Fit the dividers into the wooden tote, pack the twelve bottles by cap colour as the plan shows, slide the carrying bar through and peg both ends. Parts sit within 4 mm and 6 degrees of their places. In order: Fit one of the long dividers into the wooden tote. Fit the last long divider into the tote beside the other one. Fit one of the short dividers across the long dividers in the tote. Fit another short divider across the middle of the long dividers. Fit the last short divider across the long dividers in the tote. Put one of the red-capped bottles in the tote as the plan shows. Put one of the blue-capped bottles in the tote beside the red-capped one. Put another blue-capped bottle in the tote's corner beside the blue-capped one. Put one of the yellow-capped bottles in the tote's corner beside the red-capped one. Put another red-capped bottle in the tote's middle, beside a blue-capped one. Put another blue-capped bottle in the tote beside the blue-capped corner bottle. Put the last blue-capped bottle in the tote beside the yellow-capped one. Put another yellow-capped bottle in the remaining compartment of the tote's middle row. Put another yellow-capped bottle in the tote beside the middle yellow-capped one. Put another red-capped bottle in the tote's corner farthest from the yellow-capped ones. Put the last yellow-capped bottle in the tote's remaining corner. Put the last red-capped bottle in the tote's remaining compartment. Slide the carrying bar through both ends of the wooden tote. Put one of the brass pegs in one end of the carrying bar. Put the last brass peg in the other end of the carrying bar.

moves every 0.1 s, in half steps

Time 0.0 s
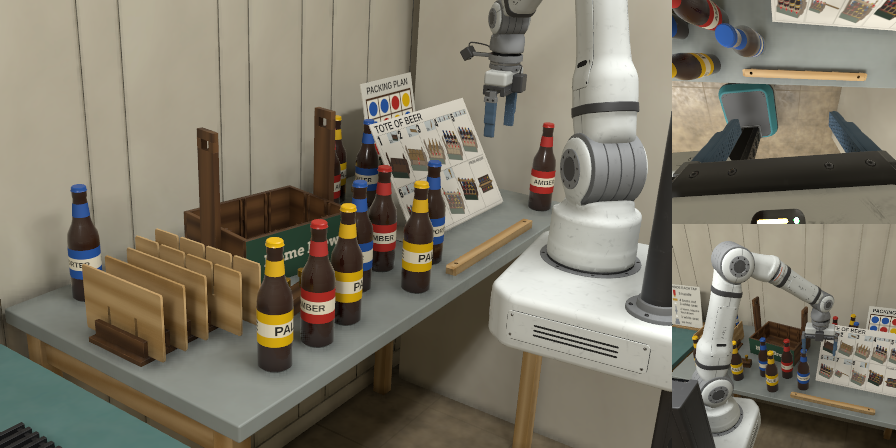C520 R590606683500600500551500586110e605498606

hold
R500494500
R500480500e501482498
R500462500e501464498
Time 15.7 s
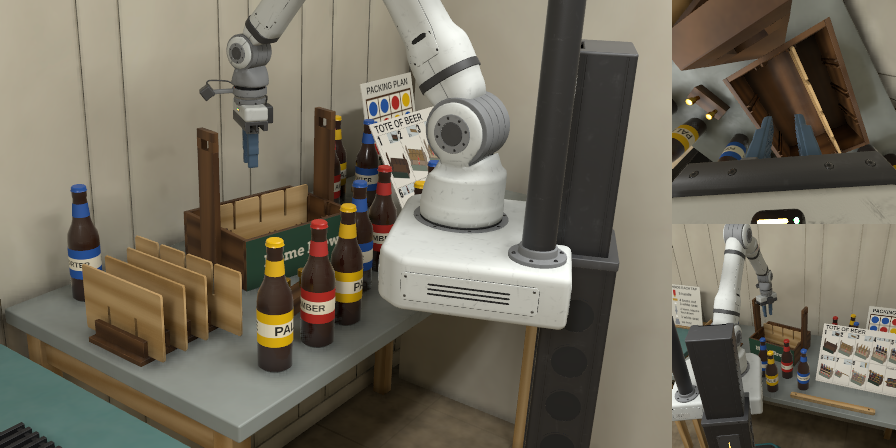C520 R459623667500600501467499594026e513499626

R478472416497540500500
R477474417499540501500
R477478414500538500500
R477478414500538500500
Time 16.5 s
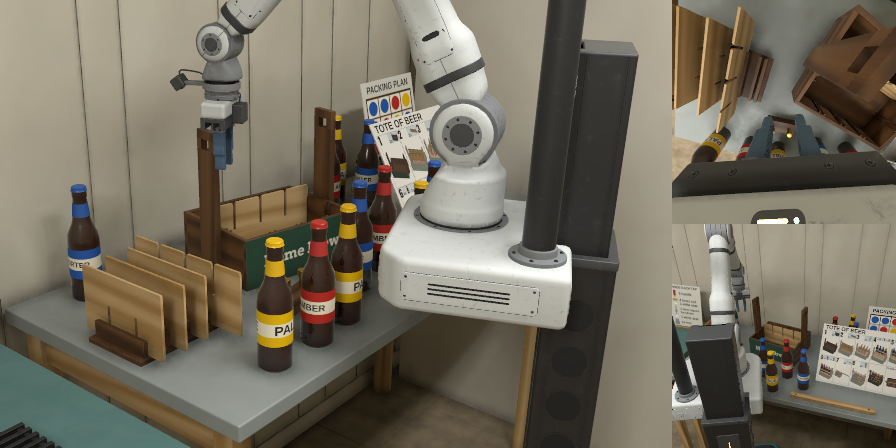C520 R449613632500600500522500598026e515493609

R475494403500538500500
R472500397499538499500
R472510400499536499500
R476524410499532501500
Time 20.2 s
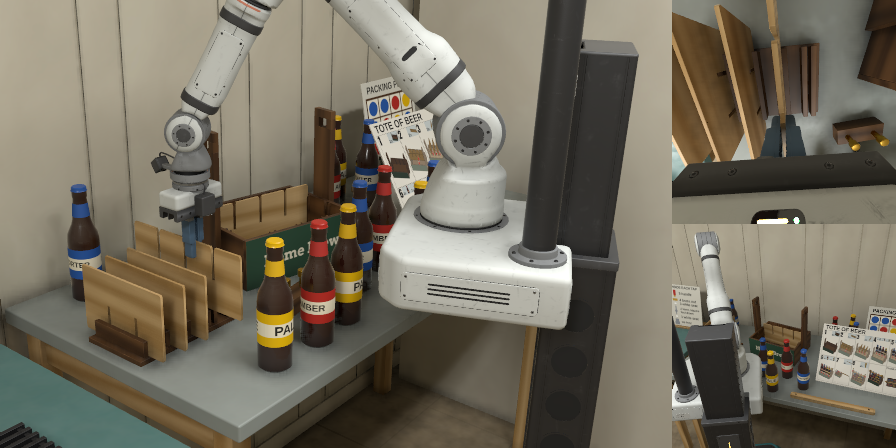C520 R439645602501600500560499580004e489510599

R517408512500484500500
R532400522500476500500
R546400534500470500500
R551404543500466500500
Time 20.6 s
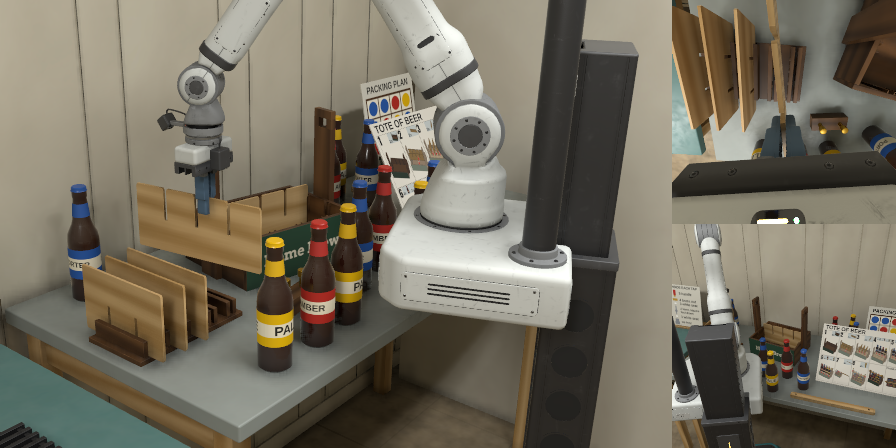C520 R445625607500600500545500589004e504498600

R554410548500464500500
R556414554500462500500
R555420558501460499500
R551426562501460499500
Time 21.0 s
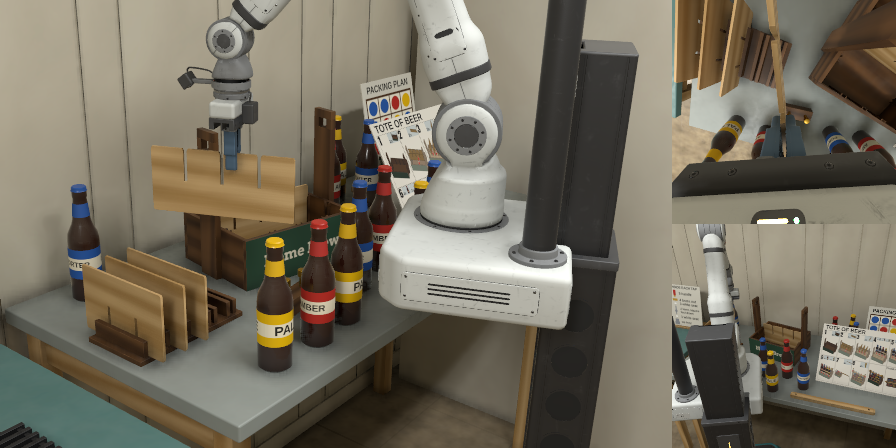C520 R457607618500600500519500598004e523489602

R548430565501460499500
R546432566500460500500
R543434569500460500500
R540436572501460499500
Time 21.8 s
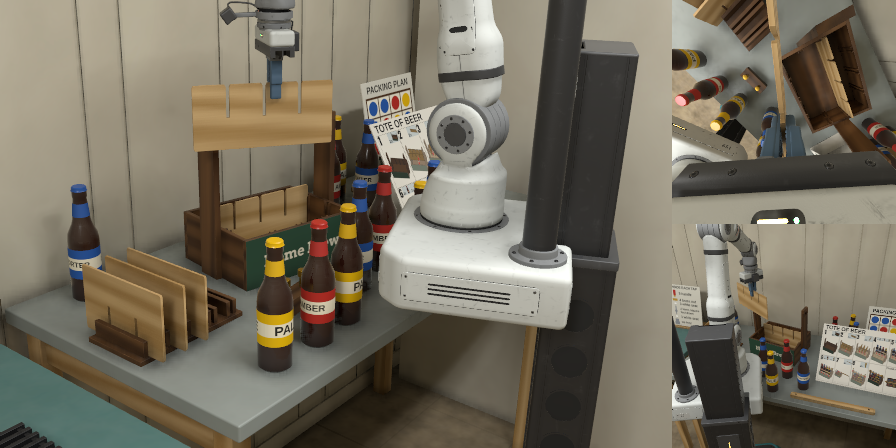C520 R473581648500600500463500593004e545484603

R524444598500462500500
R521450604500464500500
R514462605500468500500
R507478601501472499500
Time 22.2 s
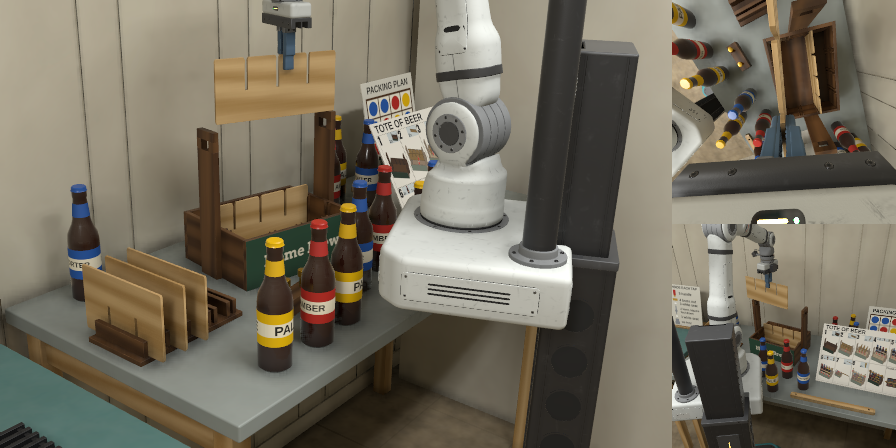C520 R478572669500600499441500581004e543485608

R501504579503478500500
R500532555503484500500
R498564527
R498588510500496500500
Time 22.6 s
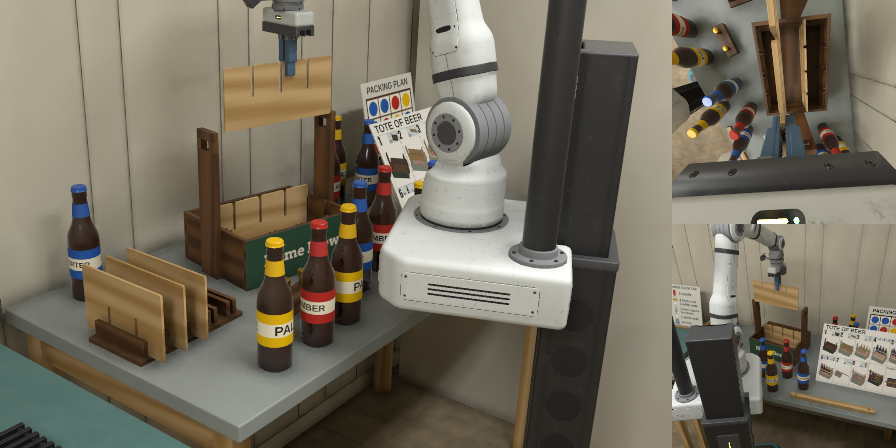C520 R478580678500600501434500575004e538487616

R499606501
R501614499
R501616499
R501614499
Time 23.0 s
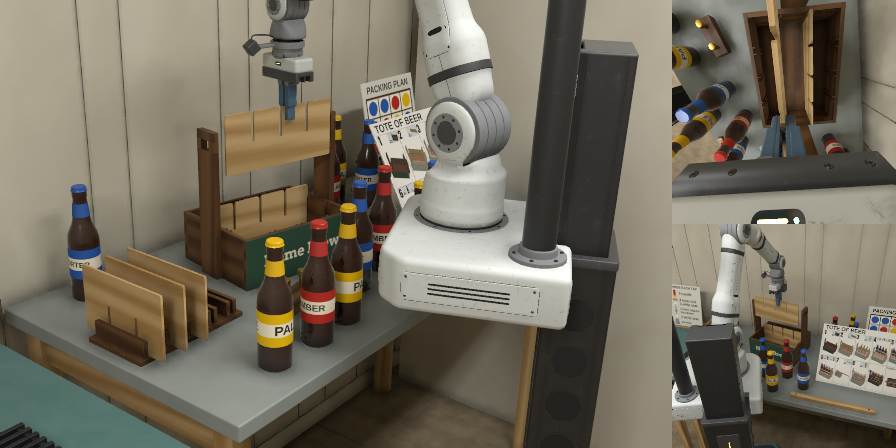C520 R477604678500600500433500575004e531490623

R500608500
R500598500
R500574500
R501552499
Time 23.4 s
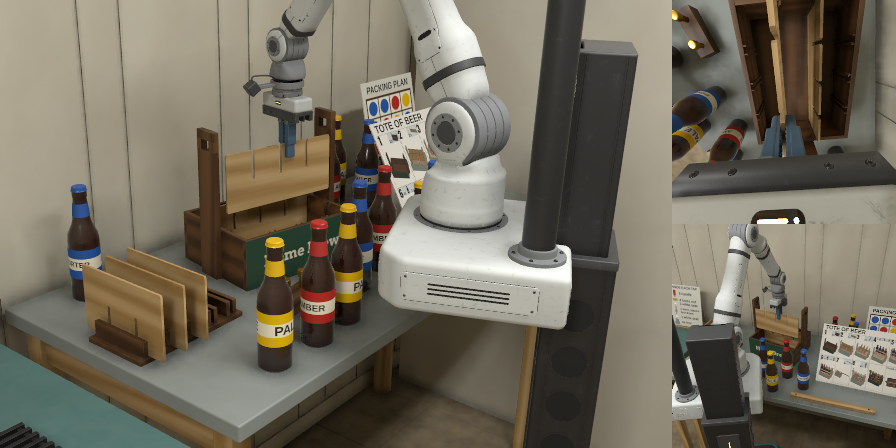C520 R477621679500600500433500575004e522496631

R501526499
hold
hold
hold
R500512500
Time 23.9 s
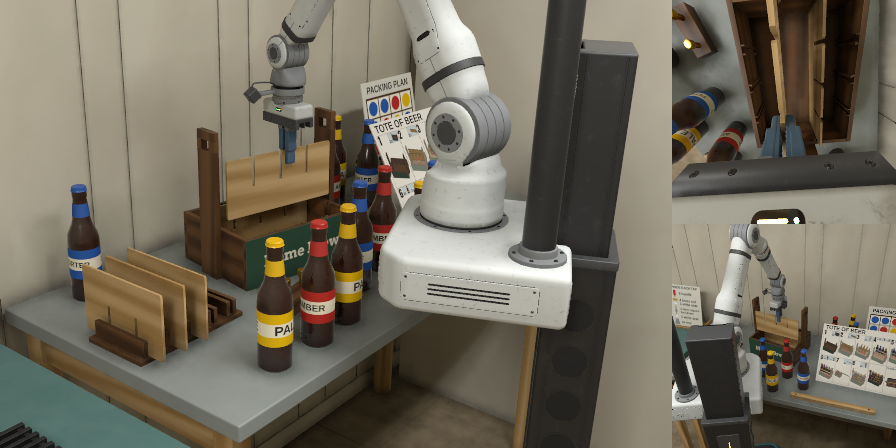C520 R477624678500600500433500575004e521497633

R499526501
R499532501
R500528500
R501526499
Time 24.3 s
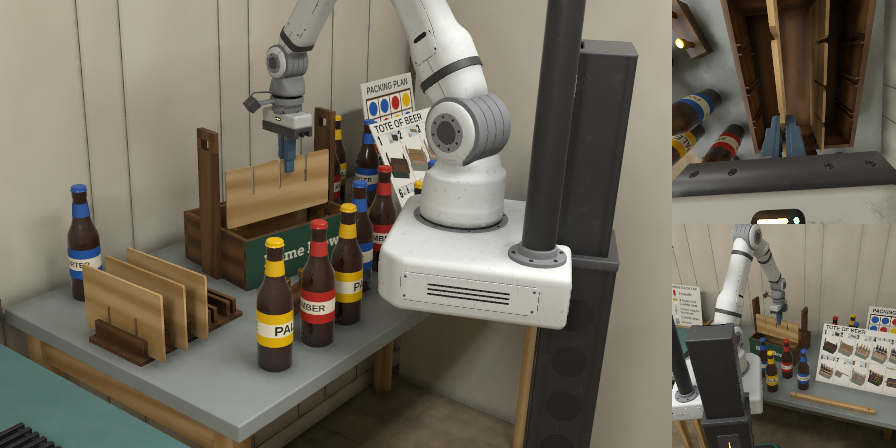C520 R477629679500600500433500575004e518500636

R501530499
R500542500
R500554500
R500564500
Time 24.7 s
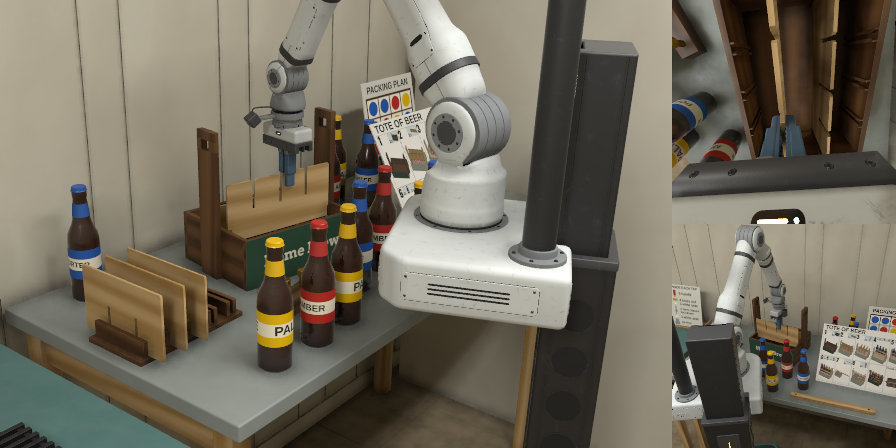C520 R477637679500600500433500575004e514504640

R500566500
R500560500
R500550500
R501538499
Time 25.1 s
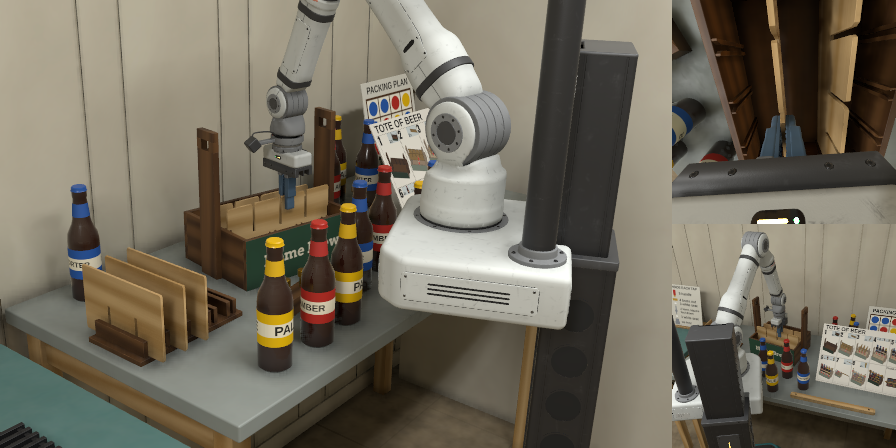C520 R477651679500600500433500575004e508511646

R501528499
R500514500
hold
hold
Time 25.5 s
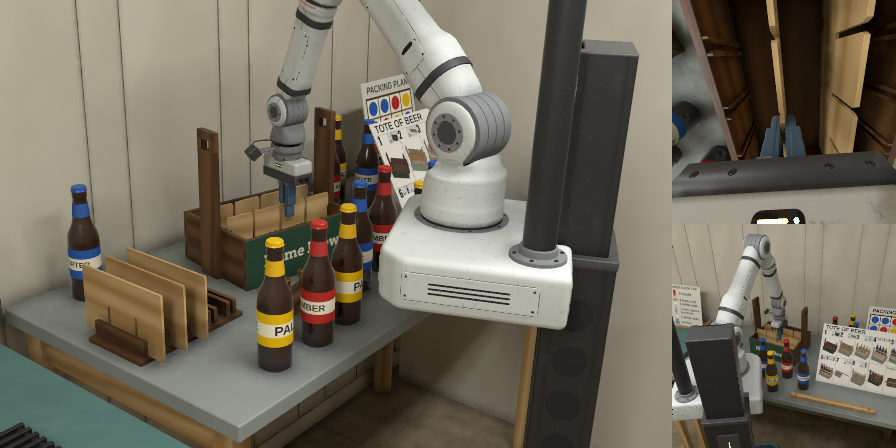C520 R477654679500600500433500575004e507514647

R500504500500500500519
hold
hold
hold
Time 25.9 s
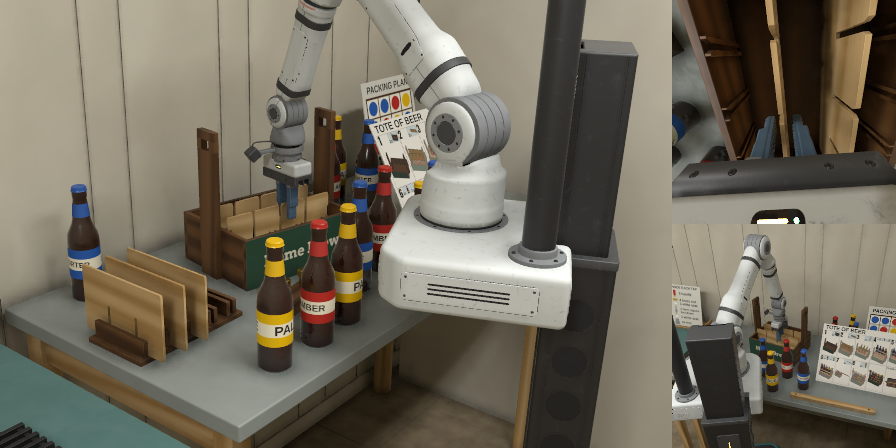C520 R477655679500600500433500575023e507514647

hold
hold
R500488500
R500466500
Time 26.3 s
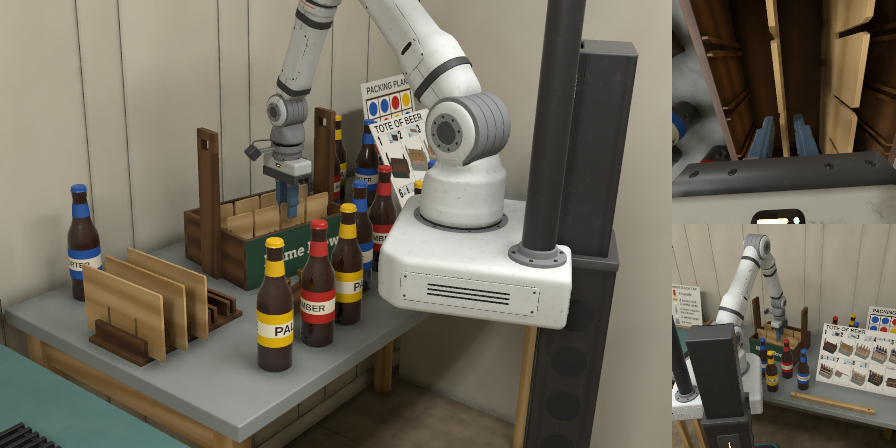C520 R477653679500600500433500575023e507514647

R501448499
R502442496500502500500
R498444480499506499500
R493448455499512499500
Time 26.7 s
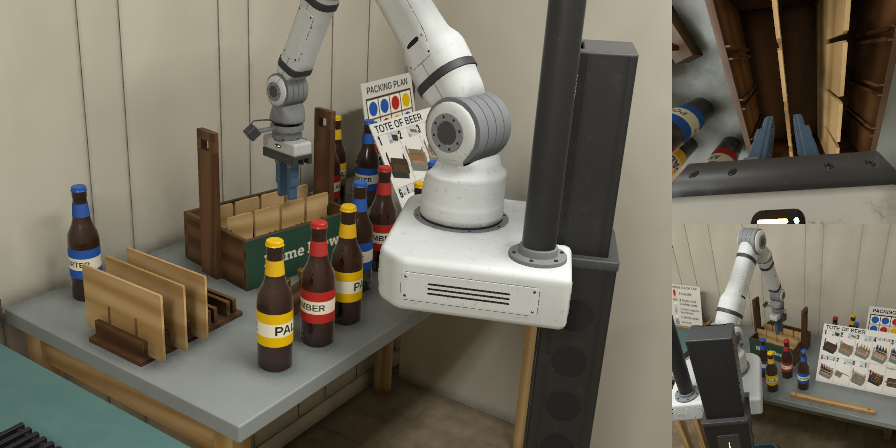C520 R477642676501600500435500576023e512506641

R488454426500520500500
R483460406500526500500
R476464396500530500503
R471466390500534500500
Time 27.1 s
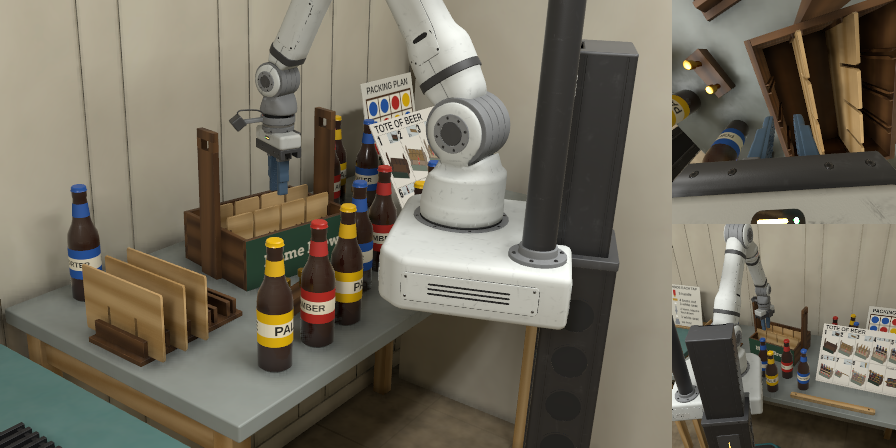C520 R473634657501600501451500587026e514499628

R468470390499536501500
R464472391499538501500
R458474394497540500500
R456476395499540499500
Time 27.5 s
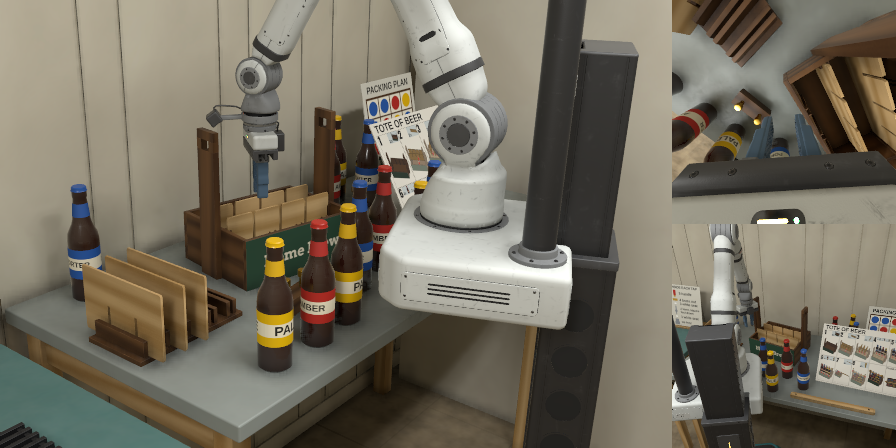C520 R466629637500600501473499596026e515494615

R453478398500540500500
R451480401499540501500
R448480404499540501500
R443480405497540500500
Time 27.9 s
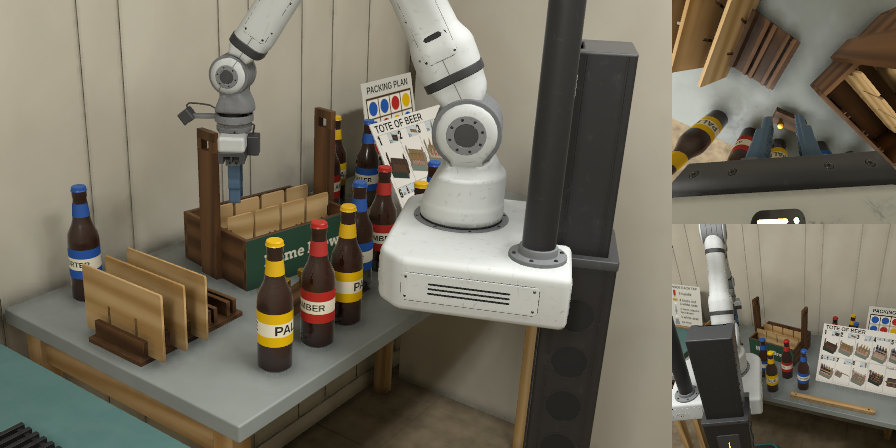C520 R457624617500600501501499600026e513494604

R441482405497540500500
R438482405499540501500
R433484406499540501500
R429484405499538501500
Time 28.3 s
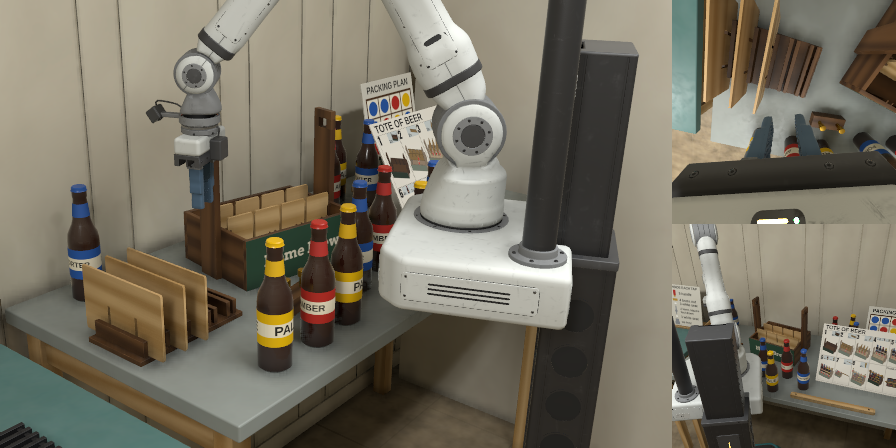C520 R442620595500600500532500595026e509496596

R425488409500536500500
R423490410500534500500
R423494416497532500500
R426498424499526501500
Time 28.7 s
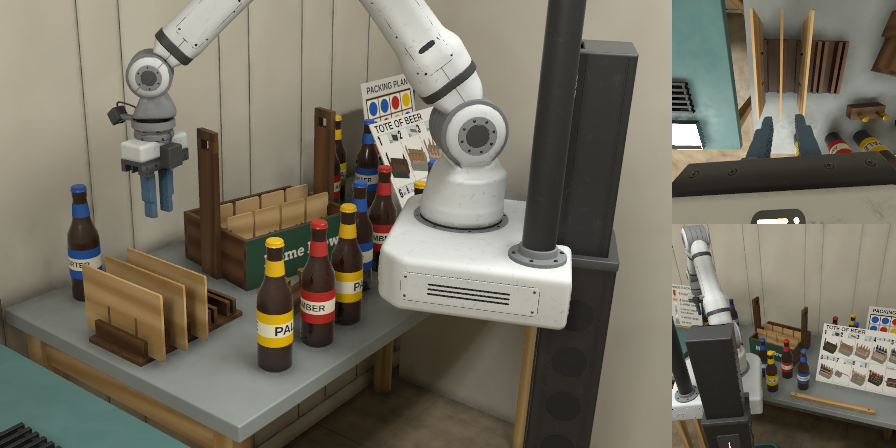C520 R427618578501600500554499584026e500501588

R437504442499520501500
R453512459499514501500
R472514479499508501500
R489508491
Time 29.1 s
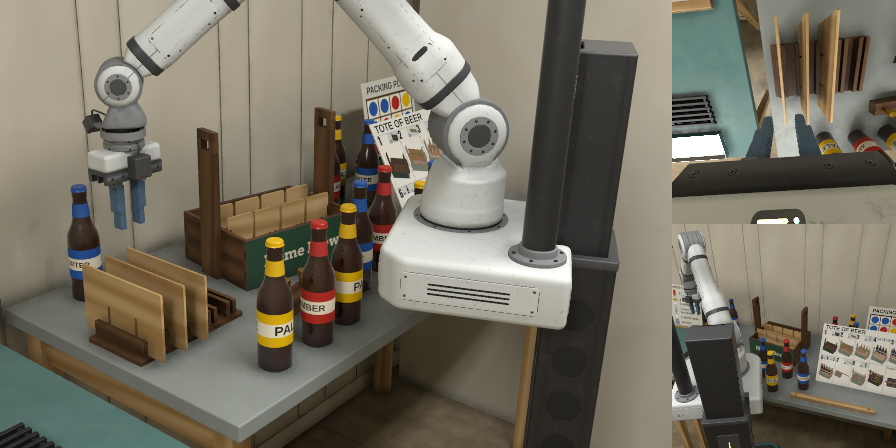C520 R418621570500600500561500579026e492508583

hold
R501498499500500500500
hold
hold
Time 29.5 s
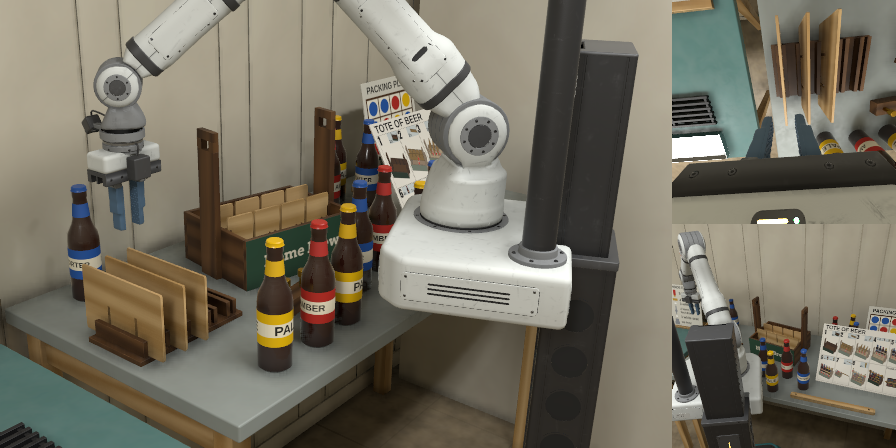C520 R418620570500600500561500579026e492508583

R490516510
R480536516
R472564523
R471580522
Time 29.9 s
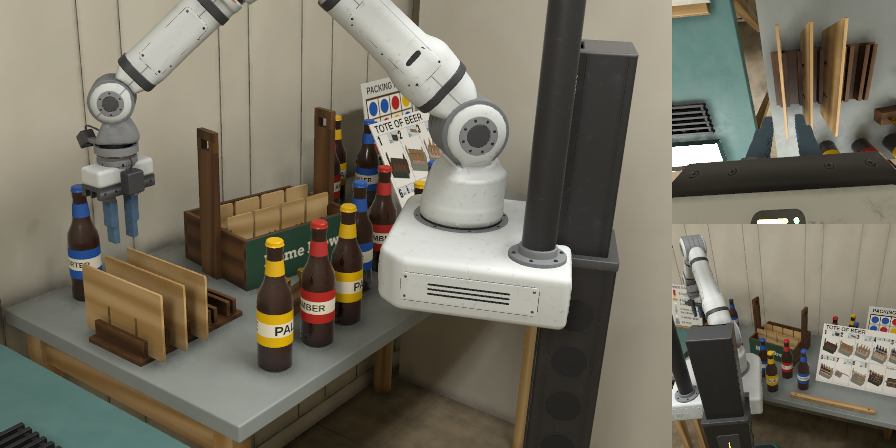C520 R414630573501600500561500579026e487512584

R480588516
R488586508
R497578503
R501568501
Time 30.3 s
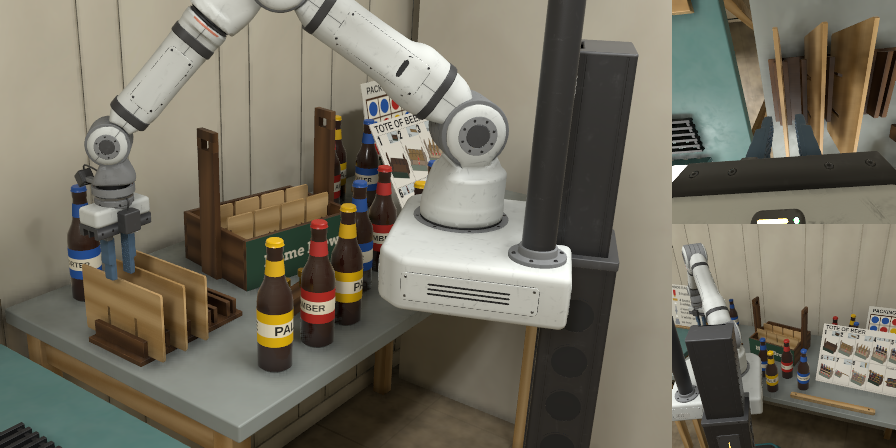C520 R411646575501600500561500579026e478523584

R501556501
R500544500
R500524500
R500508500
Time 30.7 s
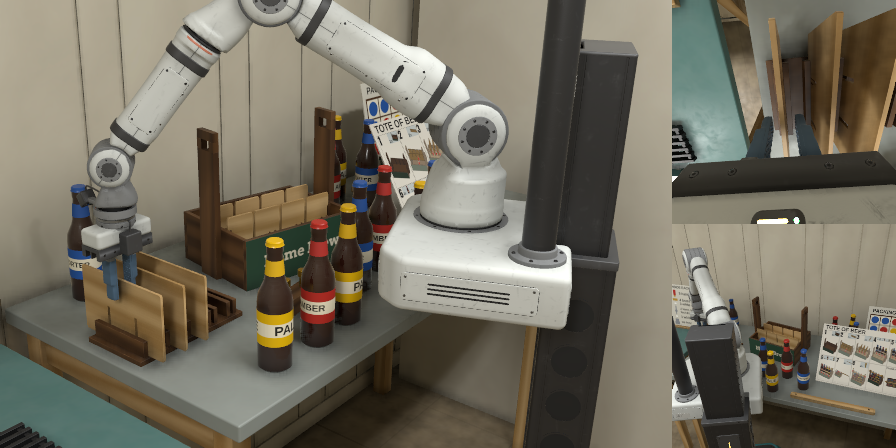C520 R411654575500600500561500579026e475528583

hold
R501500499500502500473
hold
hold
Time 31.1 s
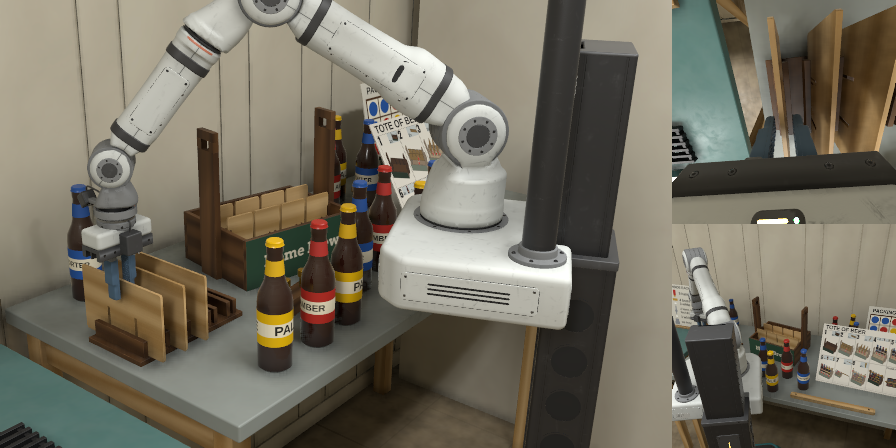C520 R412654575500600500561500579016e475528583

hold
hold
hold
hold
hold
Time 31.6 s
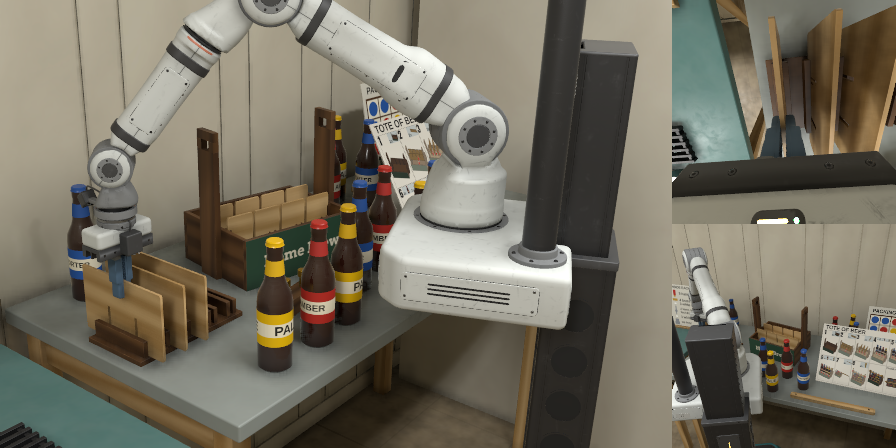C520 R412654575500600500561500579004e475528583

R500478500
R500454500
R500432500
R501422501
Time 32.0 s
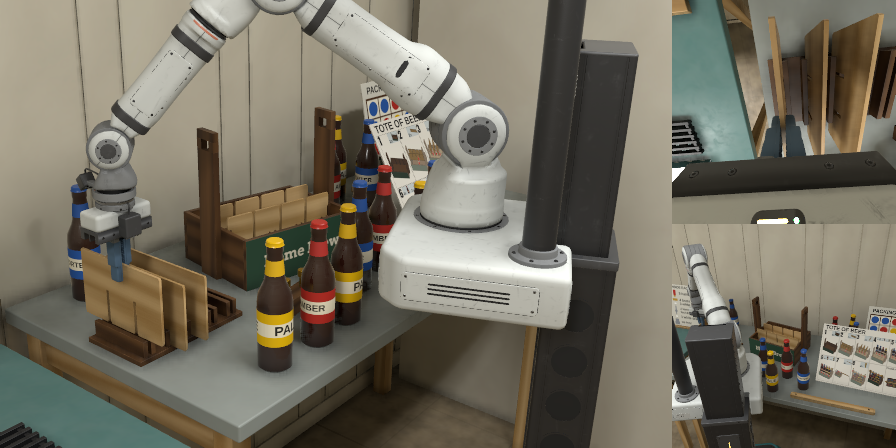C520 R412647575500600500562500579004e478524584

R500410500
R501402501
R514404506
R532414514
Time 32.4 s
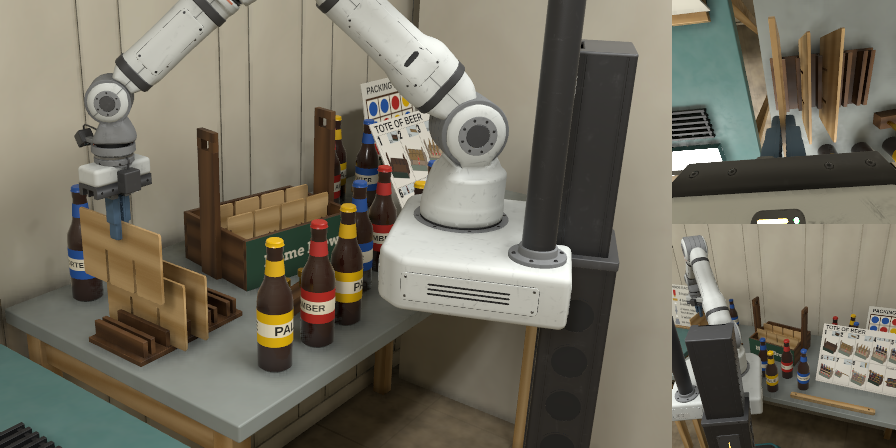C520 R413626576500600500561500579004e486513585

R559428527500502500500
R578438539
R589448551501504499500
R592456556500504497500
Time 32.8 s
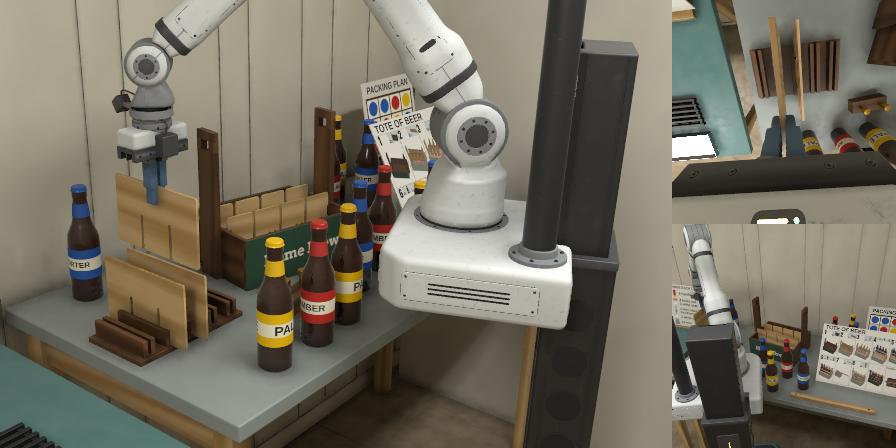C520 R429613584500600500563500578004e501500589

R590466563500504497500
R590472569500504500500
R587476575500504500500
R583478579501504499500
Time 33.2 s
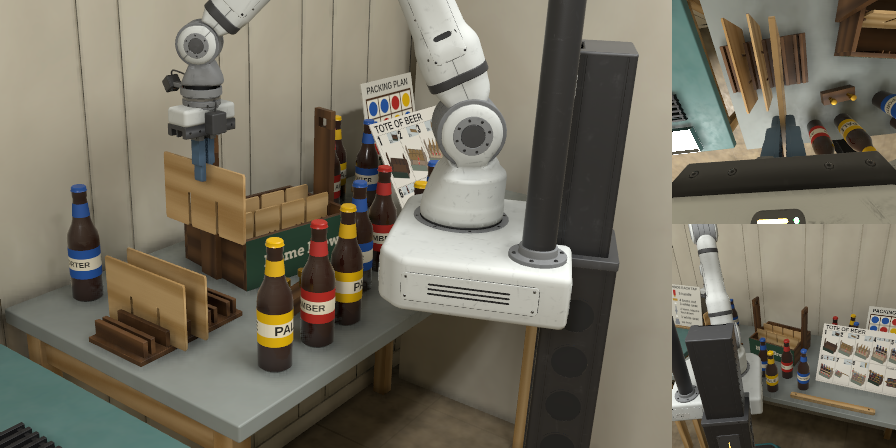C520 R445608596500600500565501576004e517491596

R578480583501504499500
R574482587501504499500
R569484591501506499500
R565488595
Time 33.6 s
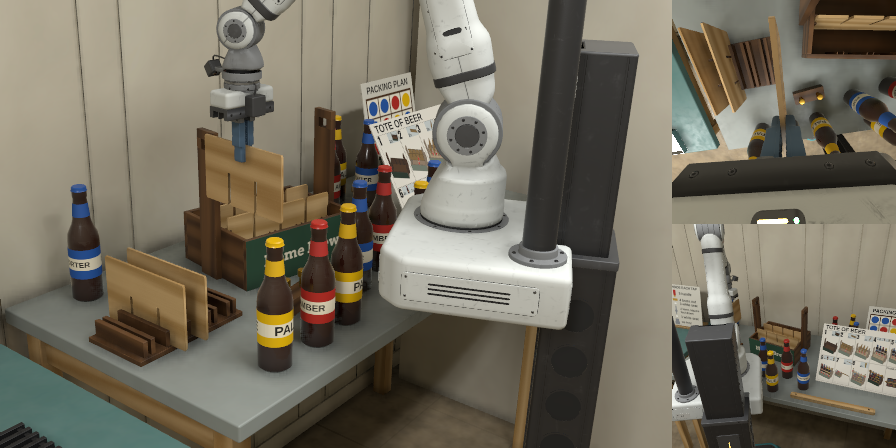C520 R462604616500600500568500573004e530487600

R559490598500504500500
R555492602500504500500
R551494606501506499500
R545496609
